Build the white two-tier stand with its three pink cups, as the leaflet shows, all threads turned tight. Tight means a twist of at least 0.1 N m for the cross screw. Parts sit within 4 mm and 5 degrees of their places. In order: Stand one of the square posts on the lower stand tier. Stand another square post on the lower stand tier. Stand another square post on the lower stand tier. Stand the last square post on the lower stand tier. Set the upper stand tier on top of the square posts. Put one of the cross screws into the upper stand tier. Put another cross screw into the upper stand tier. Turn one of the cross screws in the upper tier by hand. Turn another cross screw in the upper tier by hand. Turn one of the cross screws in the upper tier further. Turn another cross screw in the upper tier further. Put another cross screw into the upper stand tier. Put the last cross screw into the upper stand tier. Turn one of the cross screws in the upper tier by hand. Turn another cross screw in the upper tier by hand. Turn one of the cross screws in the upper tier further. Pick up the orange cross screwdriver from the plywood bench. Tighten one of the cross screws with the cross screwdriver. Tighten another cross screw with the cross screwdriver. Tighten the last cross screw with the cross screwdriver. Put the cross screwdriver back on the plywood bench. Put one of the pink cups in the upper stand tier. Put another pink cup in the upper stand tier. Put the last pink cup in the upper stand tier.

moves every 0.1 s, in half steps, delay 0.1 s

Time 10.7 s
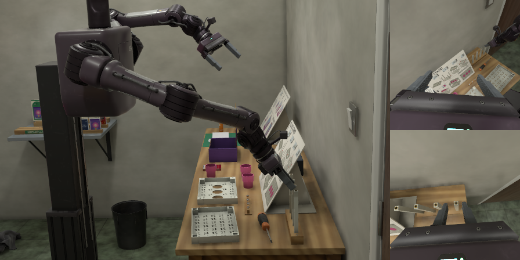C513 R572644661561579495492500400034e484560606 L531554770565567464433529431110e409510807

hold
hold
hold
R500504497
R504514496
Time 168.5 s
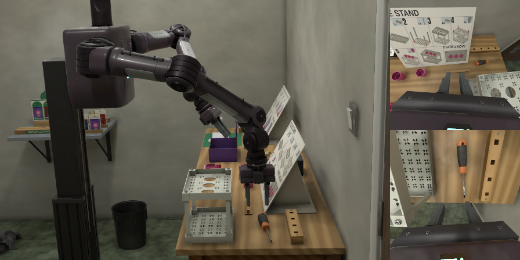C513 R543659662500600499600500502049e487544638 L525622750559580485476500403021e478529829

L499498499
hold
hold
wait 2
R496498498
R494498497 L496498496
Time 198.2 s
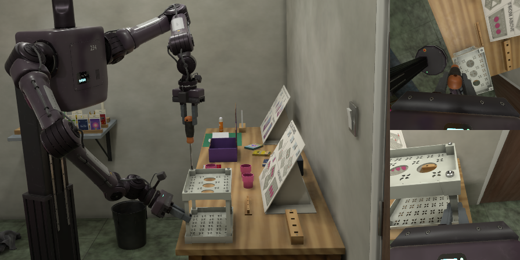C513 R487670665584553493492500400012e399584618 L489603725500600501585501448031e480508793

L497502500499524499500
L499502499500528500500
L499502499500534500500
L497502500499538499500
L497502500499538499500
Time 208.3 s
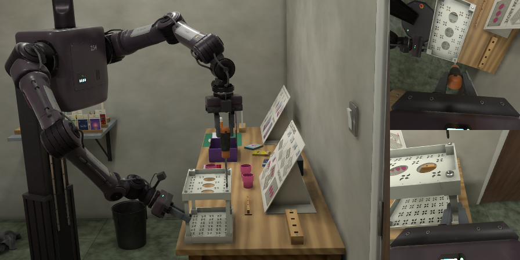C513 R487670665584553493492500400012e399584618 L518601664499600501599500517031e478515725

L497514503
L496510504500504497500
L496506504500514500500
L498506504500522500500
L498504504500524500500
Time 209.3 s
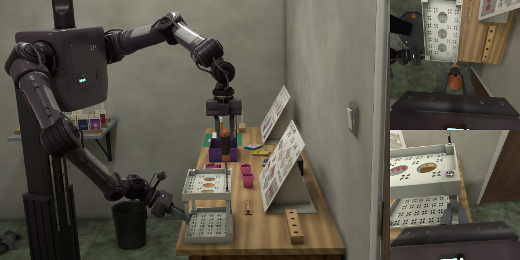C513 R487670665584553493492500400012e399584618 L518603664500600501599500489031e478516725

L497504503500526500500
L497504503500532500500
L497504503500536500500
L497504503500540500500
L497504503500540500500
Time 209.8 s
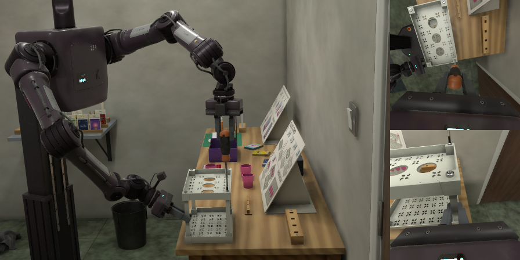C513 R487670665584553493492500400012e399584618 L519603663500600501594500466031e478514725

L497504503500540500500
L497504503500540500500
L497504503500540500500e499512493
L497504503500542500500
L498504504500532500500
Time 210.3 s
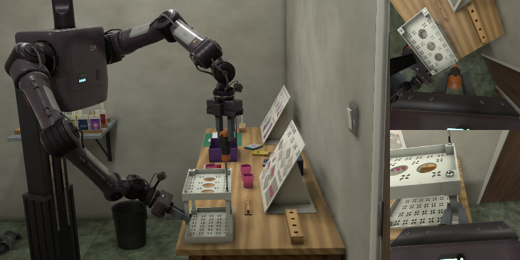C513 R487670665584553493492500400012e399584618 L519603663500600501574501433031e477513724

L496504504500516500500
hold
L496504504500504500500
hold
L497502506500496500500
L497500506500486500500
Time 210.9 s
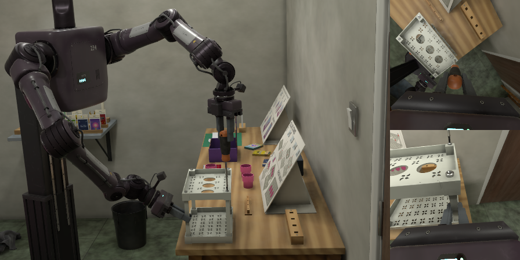C513 R487670665584553493492500400012e399584618 L519603663500600501567500426031e477513724

L497498506500484500500
L496492504500490500500
L497484503
L497476503
L496472504
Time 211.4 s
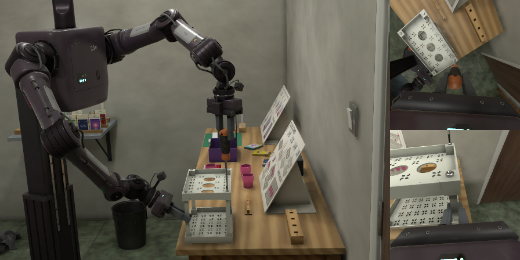C513 R487670665584553493492500400012e399584618 L519602663500600501574500432031e477513725

L496470504
L498476504
hold
hold
hold
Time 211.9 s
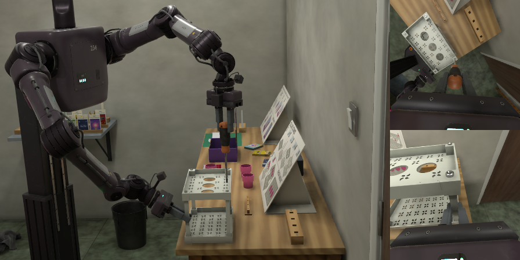C513 R487670665584553493492500400012e399584618 L519596663500600501574500432031e476510725

L496498504
R499498501500500500522 L497500506500502500500
L505504509497514500500
L515512516493528498500
L530522527487550498500e527516538
L538530536483568496500e533520551
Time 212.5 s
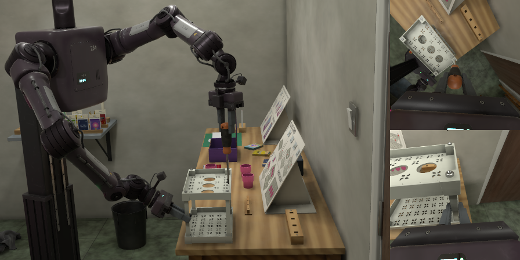C513 R487670665584553493492500400023e399584618 L521597665501600499566499425031e478510728

L539538540483576494500e533524559
L536538540482578489500e531530558
L528540539482578486500e527528562
R494498503 L522540539482578484500e523528560
R483496502 L517542542484578482500e519530559
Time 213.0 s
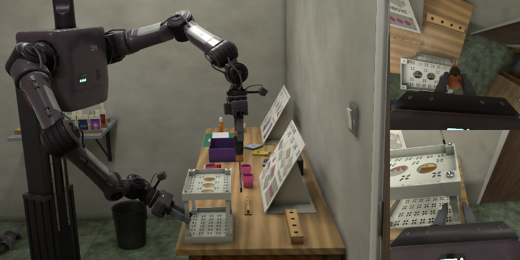C513 R487670665584553493492500400034e399584618 L531608674501598482501482402031e486515745

R469492501 L514542542484576479500e514532560
R449484495 L507546543484576477500e511536563
R438476483 L501546543484576474500e507534561
R445472455 L497548544483574472500e504536564
R458470427e447466445 L492548542483574470500e500540562
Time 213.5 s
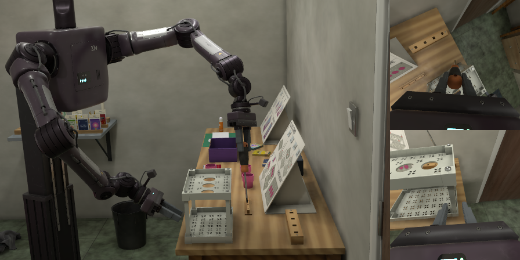C513 R477667664584553493492500400034e395582613 L535621686502594466432477431031e490523764

R469468409500500500500e438458441 L490548542483572467500e497542559
R473470405501502501500 L488546541486566467500e493542552
R479466403503508506500 L490536534488552473500
R482466403502512509500 L492524524492534480500
R485464400504518510500 L495510513496516490500
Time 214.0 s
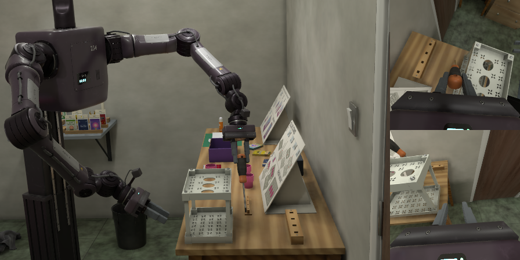C513 R469658640583555491489500401034e380569598 L533634696502588452401496487031e489532780

R487464400505522514500
R489464399505524517500 L497498500500502500500
R490464400504524516500
R489464402504522516500e471452486
R489464402505522517500 Le502506496
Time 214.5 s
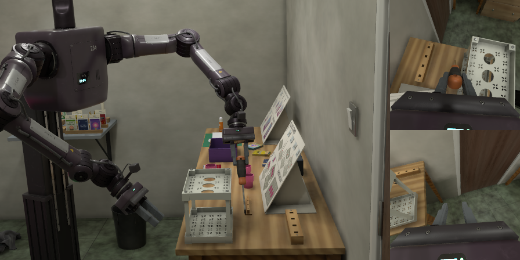C513 R466649613572566478469502405034e366555590 L533635698502587450400500495031e488533781

R490464406506524516500
R490468415505522514500
R491476437502516511500 L499496501
R493484463501510507500
R495492483
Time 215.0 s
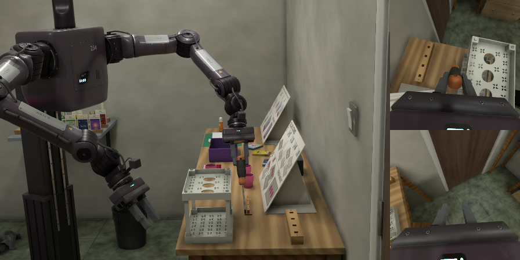C513 R464640589557576469451501413034e361546588 L533635698502587450400500495031e488533782

hold
hold
hold
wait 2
R498500504 L500498503
hold
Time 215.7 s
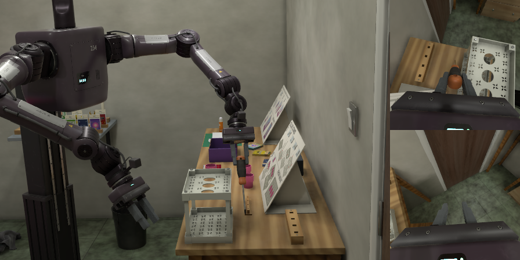C513 R463639586556577468450500414034e360545588 L533635698502587450400500495031e488533782

hold
hold
B502500500
B508501500
B518503500
B527505500
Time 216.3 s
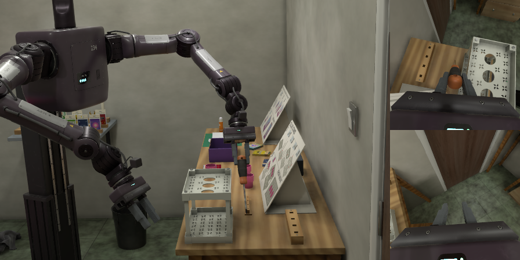C513 R465639586556576468450500414034e362546588 L534635697503587450400500495031e490533781

B534507500
B539508500
B542508500
B542507500
B540507500
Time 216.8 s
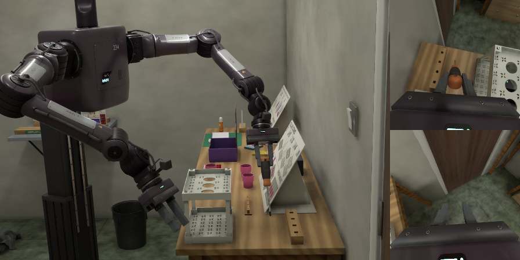C513 R484640581556577468450500414034e381546583 L554636692502587450400500495031e508533776

R493496501500500500500 B536507500
B530506499
B523504500
B514503500
hold
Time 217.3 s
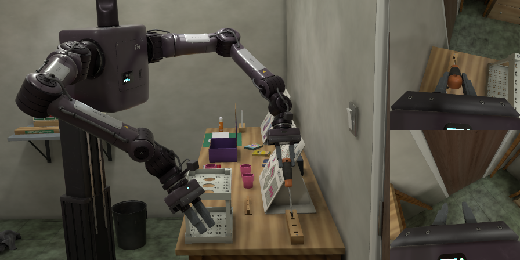C513 R503640576555577468450500414034e398545577 L572636687502587450400500495031e526533771

hold
hold
R497500500
hold
hold
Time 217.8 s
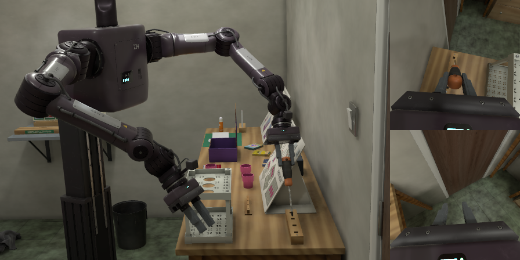C513 R501639576556577468450500414034e399545577 L571635687502587450400500495031e527533771

hold
hold
hold
hold
L487504495
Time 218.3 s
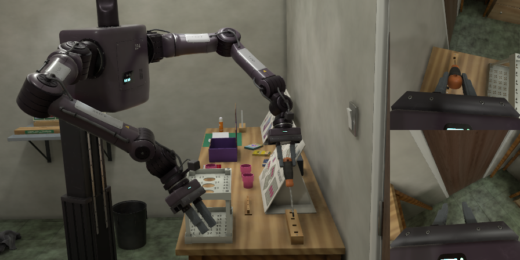C513 R502640576555577468450500414034e399546577 L572635687502587450400500495031e527533771

L475514488
L456526478
L439534469
L429538464
L431538469
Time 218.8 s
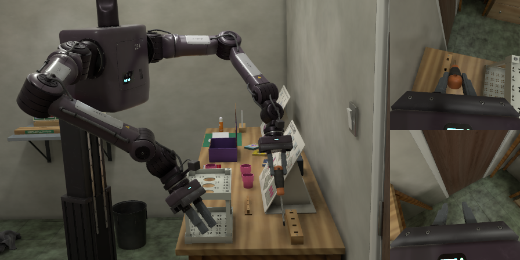C513 R502640576555577468450500414034e400546577 L561642681502587450400500495031e528536769

L447528478
L468516486
L486506494
R500498503 L496500501
hold
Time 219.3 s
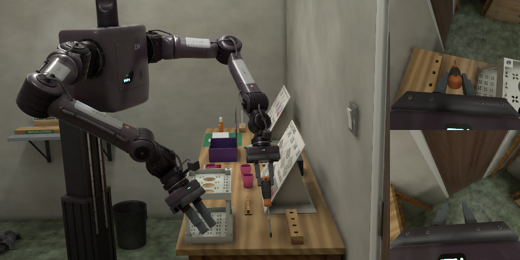C513 R502640575555577468450500414034e400546577 L552648676502587450400500495031e528540766

hold
L499498501499500499500
L499498501
L500504503
L500516503
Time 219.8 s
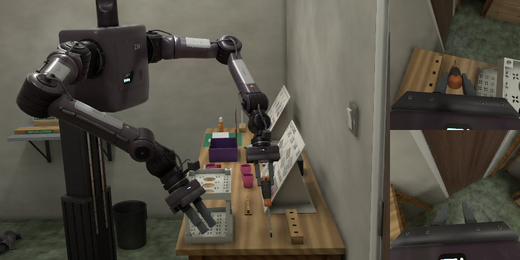C513 R502640576555577468450500414034e400546577 L552648676503587450400500495031e528540767

L498530507503500500500
L498538515506500500500
L499542528511500500500
L495546545520500501500
L495548554525500501500e501518477
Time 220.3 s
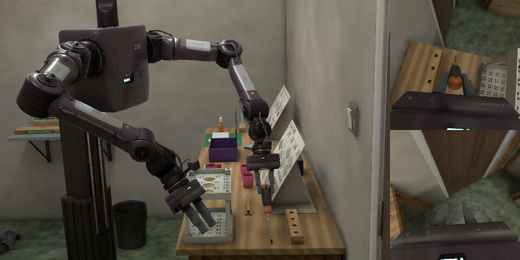C513 R502640575556577468450500414034e400546577 L552657680502590456400500495031e528544764

L496548552527500500500e501522472
L496552549528500501500e500522462
L497554544528500501500
L497554538528500501500
L497554532525500501500e492540450
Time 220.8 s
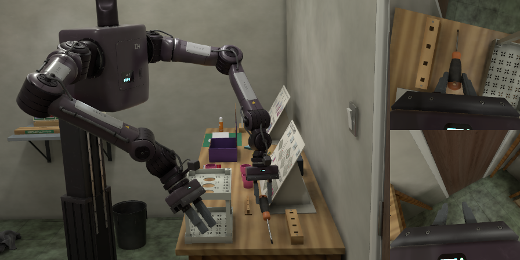C513 R502640575555577468450500414034e400545577 L551672693501598479400500495031e528549757

L496548528523500501500e488544457
L496542522517500501500
L499536517513500499500
L498536515511500500500
L498532513510500499500
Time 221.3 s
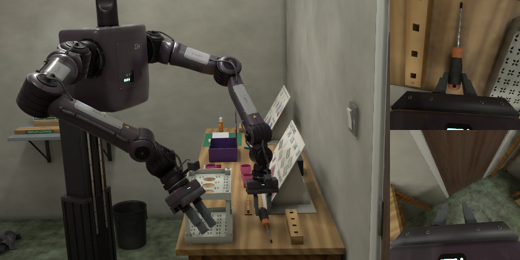C513 R502640575555577468450500414034e400545577 L551683698501600494400500496032e525558747

L497530511508500500500
L500520508506500500500
L498510504503500500500
hold
hold
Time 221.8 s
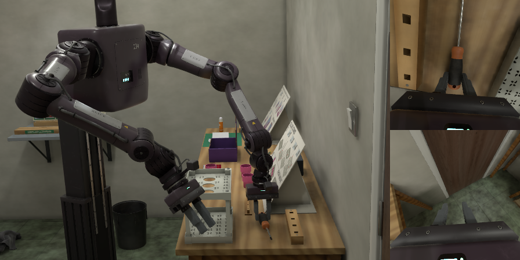C513 R502639575556577468450500414034e400545577 L551688699501600499400501495031e523563742

L498510504501500501511
hold
L498510504501500499500
hold
L499496501
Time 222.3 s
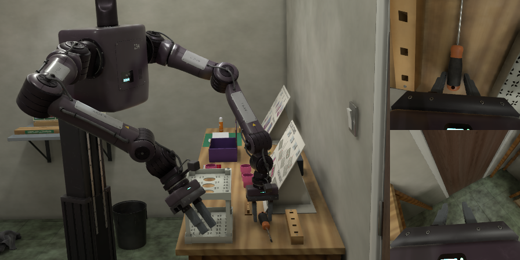C513 R502640575555577468450500414034e400546577 L551690700500600500400500495042e522564741

L497480503
L498466504
L500448508499496499500
L502436520502488496503
L506436546502472490500
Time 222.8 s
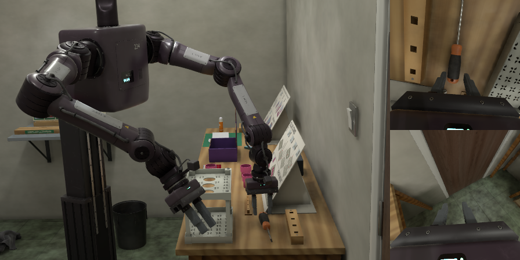C513 R502640575556577468450500414034e400545577 L551681701502600500400502493042e525558745

L511444571501456483506
L513448588501448480500
L516448591500446479503
L517454596495444477500
L517460598494444476504
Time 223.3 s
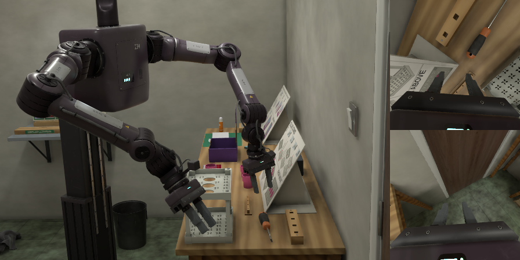C513 R502639576556577468450500414034e400545577 L555666721518598505415518451051e526548769

L518466600493446474500
L517470601491446476503e465482578
L515472603488446475500e458482579
L517470601486448472503e448486580
L515470603483450472500e441484575
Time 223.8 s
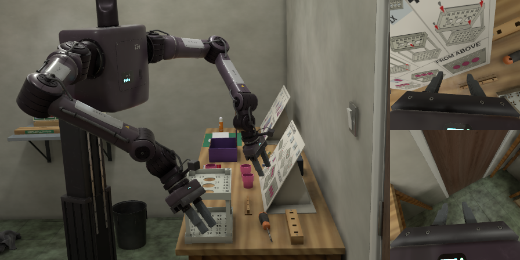C513 R502640576555577468450500414034e400546577 L560657749537592510457527414061e517542794

L515470603481450474503e438486568
L517470601480452472500
L515472600479454471503
L514470595477456472500
L513472588479460474500
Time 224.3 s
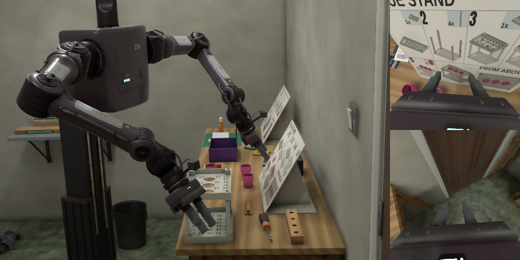C513 R502639576555577468450500414034e400546577 L565650774553584514502515401067e498538813

L510480564484470479500
L507486540489482485500
L502492517
L498498504499498499500
L497498500
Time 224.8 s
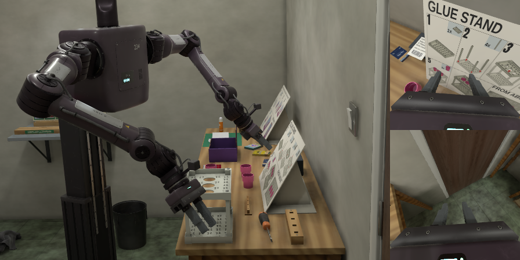C513 R502640576555577468450500414034e400546577 L567646789562576517527500404067e487536819

hold
hold
B493503500
B482508500
B470513500
B459517501
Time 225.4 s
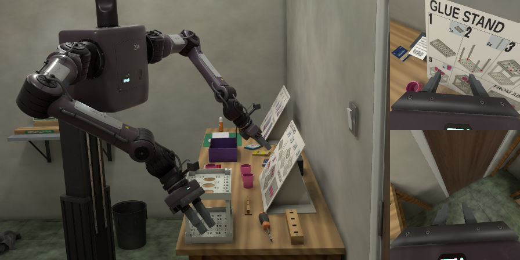C513 R501640577555577468450500414034e397546580 L566646791562577517527500404067e485536823

B450521501
B445523501
B444524501
B446523501
B451521501
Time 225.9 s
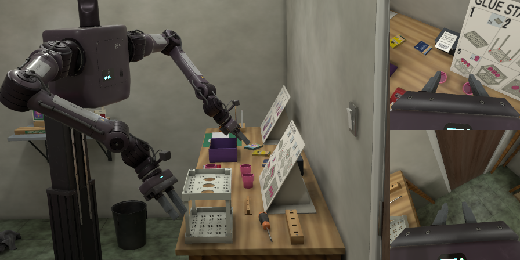C513 R481639602556576468450500413034e378546602 L545645815562576517527499404067e465536845

B458518501
B467514500
B478509500
B491504500
hold
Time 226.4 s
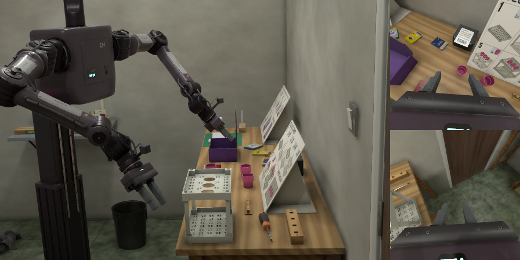C513 R466639619556576468450500413034e365546620 L530645833562576517527499404067e451536862

hold
hold
hold
hold
hold
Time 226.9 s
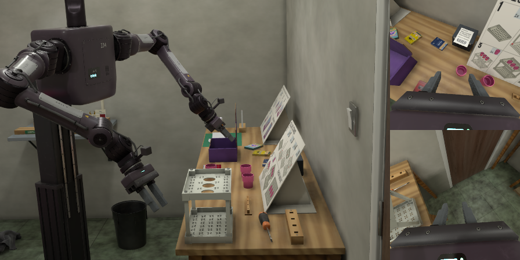C513 R467640618555577468450500413034e364546620 L531646832562577518527500404067e451536862

hold
hold
hold
L504510496
L510526493
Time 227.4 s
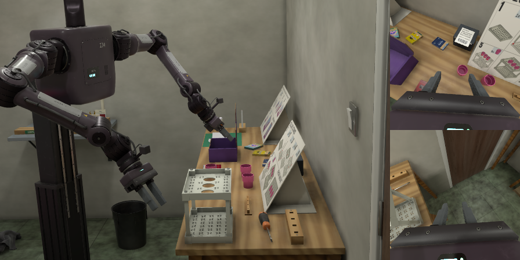C513 R467640619556577468450500413034e364546620 L531646833562576517527500404067e450536863

L523552487
L533572480
L542580475500502500500
L538578476
L526556481
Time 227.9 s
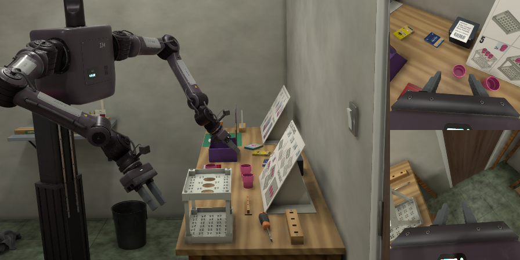C513 R467639619556577468450500413034e364546620 L539661829562576517527500404067e467543851

L513532491
L503514497
hold
hold
hold
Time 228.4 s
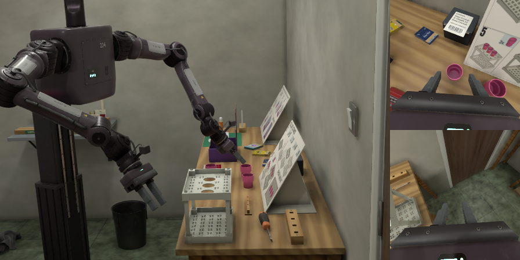C513 R466639619556577468450500413034e364546620 L543671826562576517527500404067e473550844

hold
hold
L506510503
L513524505
L515534505
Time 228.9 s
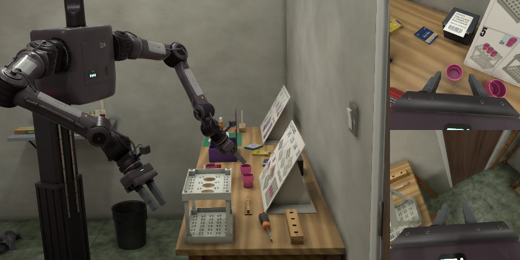C513 R467640619556577468450500413034e364546620 L543671826562576517527500404067e473550843

L518536505
L515530505
L511522503
L503512503
L499502501
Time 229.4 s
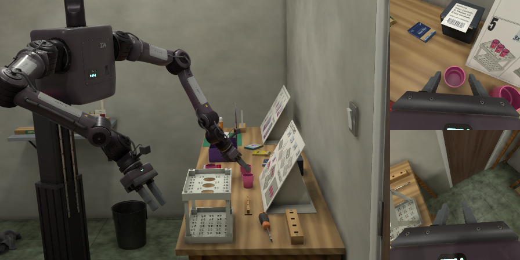C513 R467640619556577468450500413034e364546620 L548680827562577517527500404067e476558836

hold
L499498501503500500479
hold
L499498499500500500500
hold
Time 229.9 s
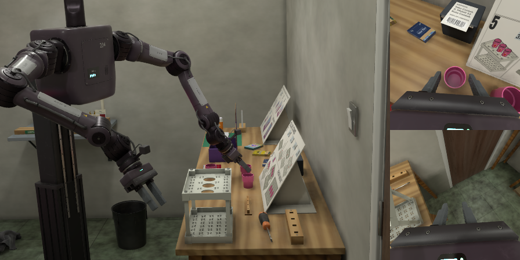C513 R467640619556577468450500413034e364546620 L549681828562576518527501404067e476559835

hold
L497498500500500500495
L499494501
L499482501
L496468498
